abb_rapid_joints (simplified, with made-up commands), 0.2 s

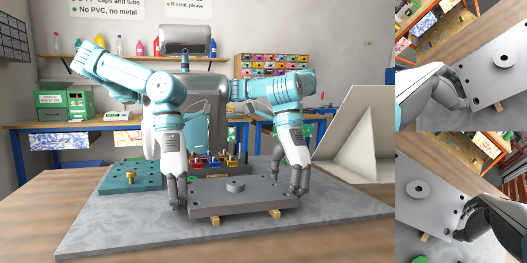R joints 119 14 -120 73 98 -61 69, 613 -76 918, -29 12 -95, 94 -16 -31, 37, tips 10 22 124, 20 75 126, 6 73 125. L joints 108 29 -100 78 82 -72 62, 616 151 918, -29 -12 -95, -94 -15 31, 37, tips 10 -22 124, 20 -75 125, 7 -73 126. Torso joints 231. Base. Camera 1033 -118 1136, -96 18 -19, 18 98 0
T_ROB_R: MoveAbsJ [119.1,13.9,-119.9,73.0,98.2,-60.5,69.0], v10, fine, tool0;
T_ROB_R: g_MoveTo 37.1;
T_ROB_R: Set_thumb [10.1,21.8,124.0];
T_ROB_R: Set_index [20.3,74.7,125.6];
T_ROB_R: Set_middle [6.4,73.1,125.4];
T_ROB_L: MoveAbsJ [107.6,28.8,-99.6,77.8,82.1,-72.0,62.2], v10, fine, tool0;
T_ROB_L: g_MoveTo 37.2;
T_ROB_L: Set_thumb [10.1,-22.0,123.8];
T_ROB_L: Set_index [20.2,-75.1,125.3];
T_ROB_L: Set_middle [6.7,-73.2,125.6];
Set_torso [231.4];
Set_base [0.0,0.0,0.0];

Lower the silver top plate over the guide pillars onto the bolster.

T_ROB_R: MoveAbsJ [120.9,14.1,-118.1,74.8,99.0,-61.4,69.1], v100, fine, tool0;
T_ROB_R: g_MoveTo 37.7;
T_ROB_R: Set_thumb [19.6,19.8,125.0];
T_ROB_R: Set_index [26.3,72.4,125.1];
T_ROB_L: MoveAbsJ [109.2,28.7,-98.3,79.8,83.2,-73.2,62.6], v100, fine, tool0;
T_ROB_L: g_MoveTo 38.5;
T_ROB_L: Set_thumb [19.6,-19.5,124.3];
T_ROB_L: Set_index [24.8,-72.9,125.3];
T_ROB_L: Set_middle [6.8,-73.2,125.6];
Set_base [0.1,0.0,0.0];
